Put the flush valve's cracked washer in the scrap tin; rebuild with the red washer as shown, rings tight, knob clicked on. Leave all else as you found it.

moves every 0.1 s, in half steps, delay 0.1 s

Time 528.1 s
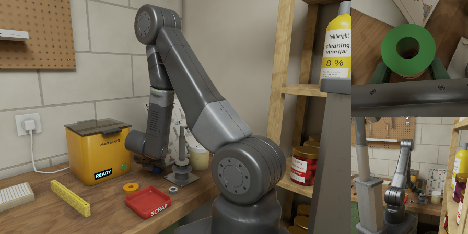C512 R481602459518571568597500474054e488473409

hold
hold
R502498500
hold
hold
R502498498
R502498498500500500517
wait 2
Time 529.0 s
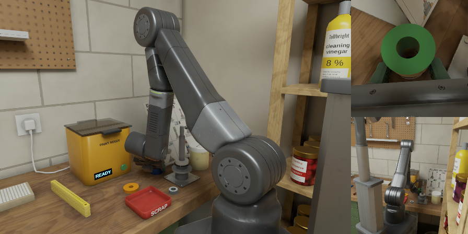C512 R481603459518571568597500475054e488473409

hold
hold
hold
R498484482500500500496
R493464463
R494440440500504500500
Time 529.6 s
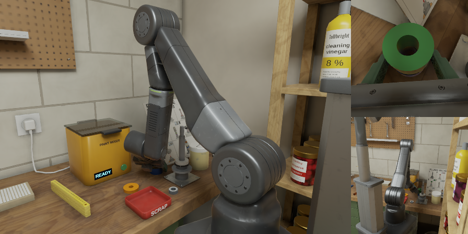C512 R480601457518571568597500475071e488472408

R502426429500510500500
R527420430502520500500
R554424438500532500500
R584438452500544500500
R599456468500548498500
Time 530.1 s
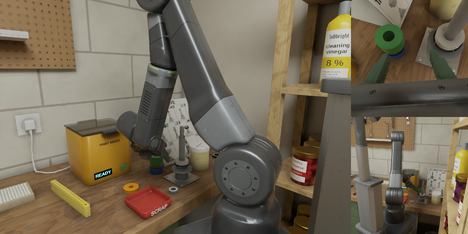C512 R487582440529571564591501458067e494457384

R587484490500540498500
R564508509500526498500
R546526524
R532534530500504500500
R524532525
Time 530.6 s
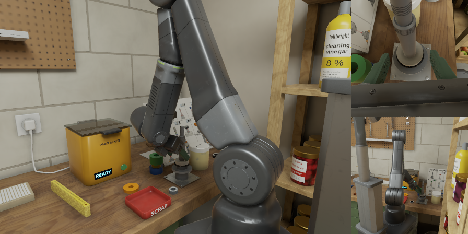C512 R505583442545571555578500437067e499456387

R517524518
R509512509
hold
hold
R502500498500500500476
R502500500
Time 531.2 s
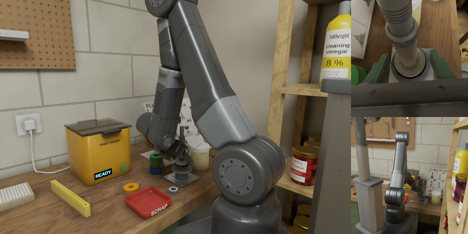C512 R508586444545571555577500437067e499458392

hold
hold
hold
hold
hold
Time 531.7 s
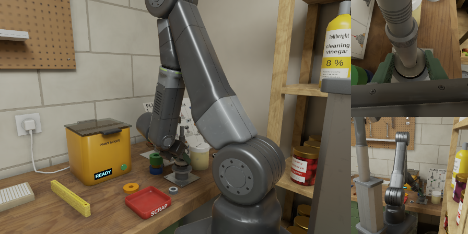C512 R508586444545571554577500437050e499458392

hold
R500480498500500500492
R500460498
R502442498
R502430500
R502424500
R502424498
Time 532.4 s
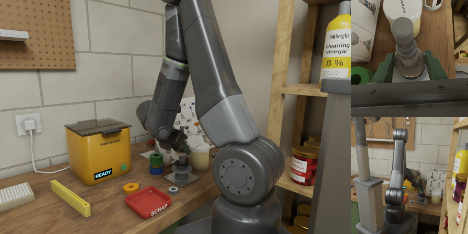C512 R507575444545571554577500437050e507452383

R500426498
R502426500
R502424500
R498426498
R483440492
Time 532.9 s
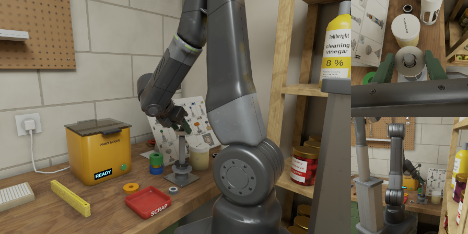C512 R508555444544571554577500437050e522445369

R464464485502504500500
R434506475502506500500
R415550467500506500500
R419588469500506500500
R438612474500506500500
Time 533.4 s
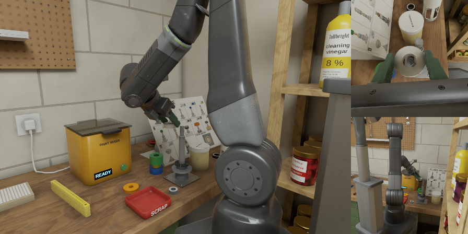C512 R492554438547570553575500434050e511448369

R457626482
R472632488498502502500
R483632492
R491628495
R497604496
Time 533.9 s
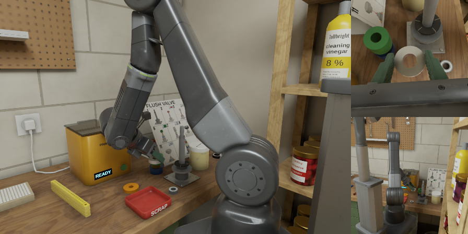C512 R483584434549570552573500432050e485461380

R502574498
R502546498
R502526498
R502510500
hold
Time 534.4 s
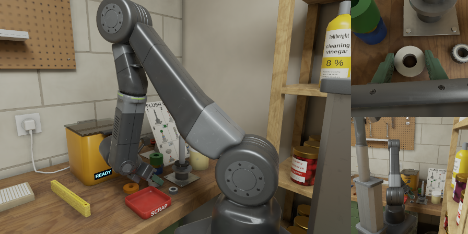C512 R482603434548571552573500432050e471474387

hold
R504500499500500500517
hold
hold
hold
R502498500
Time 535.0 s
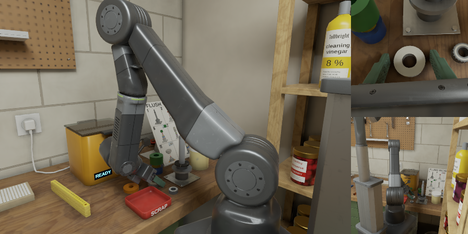C512 R482603434548571552573500432067e471474387

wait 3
R490482487500500500506
R478462475
R477444467
R492434469500498500500
R526424486500496500500
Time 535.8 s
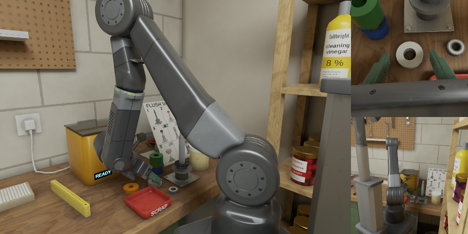C512 R478595429548571552573500432072e476466378

R564422508500494500500
R593436530500494500500
R599460543500494500500
R583496547500496500500
R563522546
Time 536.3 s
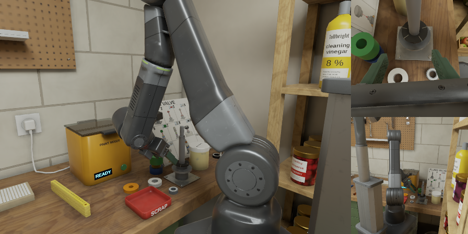C512 R495580433545571554577500436073e496455378

R544536540502498498500
R531538532
R521532523
R516524516
R509512509
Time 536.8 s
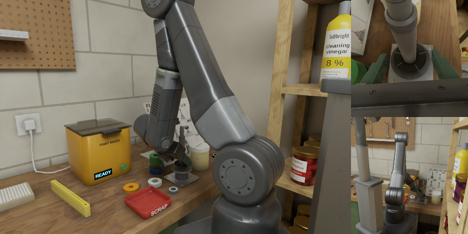C512 R506588443545570555577500437073e496459392

hold
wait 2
R502500498500500500474
hold
hold
R500498500
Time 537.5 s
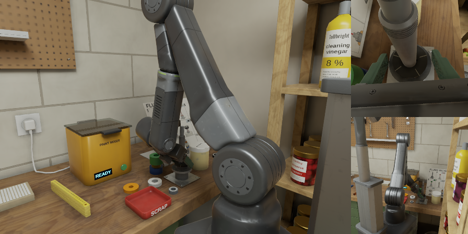C512 R507589444545570555578500437073e496461395

hold
hold
hold
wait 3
R502482498
R502462498
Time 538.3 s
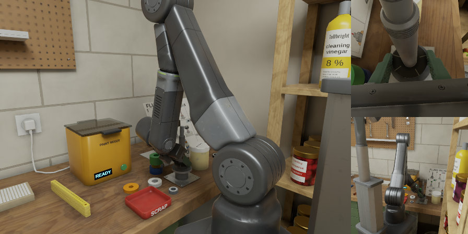C512 R507589444545570555578500437056e496461395

R502442498
R502430500
R502426500
R502426500
R500426500500500500500
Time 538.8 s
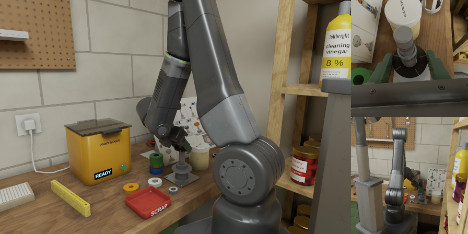C512 R507570444545571555578500437056e510450379

R500426500
R502426500
R502428498
R495434493
R485446482500502500500
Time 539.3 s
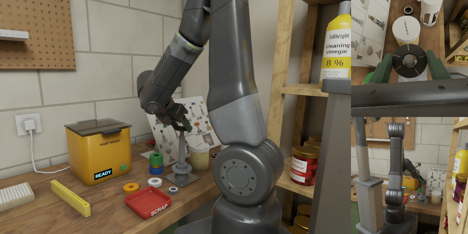C512 R507551444544571555578500437056e525445366

R465474450500504500500
R445504421500506500500
R432530404500508498500
R430548401500508500500
R430560403498508500500
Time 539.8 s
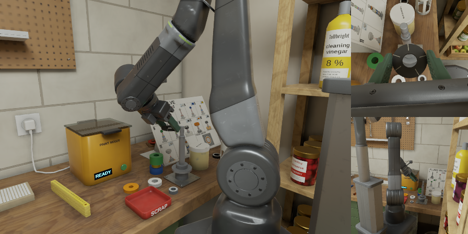C512 R495552426547570553575500434056e523445362

R433568406498508500500
R435576410498506500500
R440584413498506502500
R447594422498506502500
R455600435498506502500
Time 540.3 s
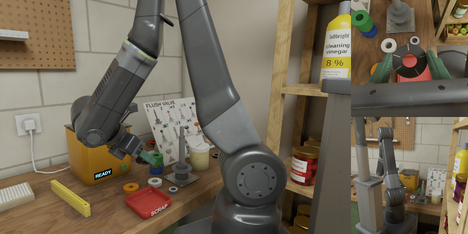C512 R477571402550570551571500430056e498452358

R470590458
R487570478
R497538492
R500512500500502500500
R502502502
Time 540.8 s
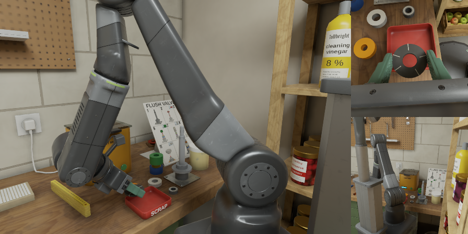C512 R471588394551571549569500428056e477463353

R502500502500500500500
R505500503
R520502515
R536510529
R541524535
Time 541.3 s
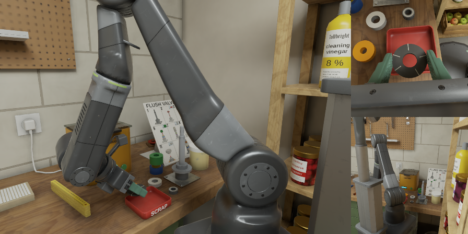C512 R475589397551571549569500428056e477463355

R537540531
R523548519
R511546507
R504536499
R502524500
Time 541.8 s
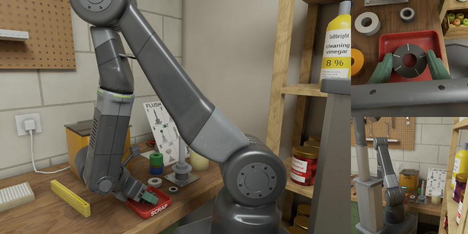C512 R480600401551570549569500428056e469469359

R502512502
hold
hold
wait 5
R502498502500500500510
R502498502500500500508
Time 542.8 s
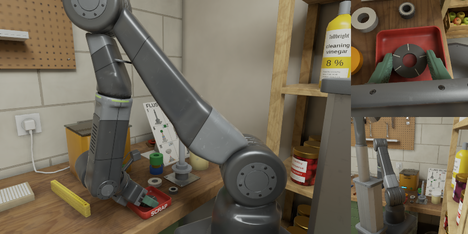C512 R480602402551571549569500428056e466472359

hold
R502500500
hold
hold
hold
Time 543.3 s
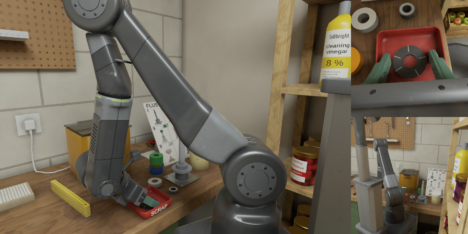C512 R480602402551571549569500428064e466472360

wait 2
R502474500
R502446502
R501418510498502502500
R497402523498502502500
R490396544497504505500
R482398563495504505500
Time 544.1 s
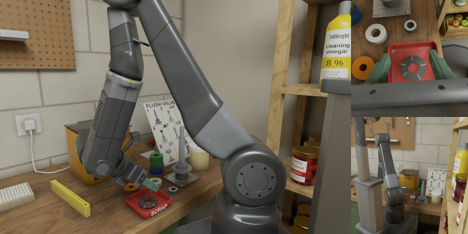C512 R479584405550572548569500427064e487457361

R478404578495504507500
R473410586495506507500
R468416593495506507500
R465422598493504507500
R461430600493504509500
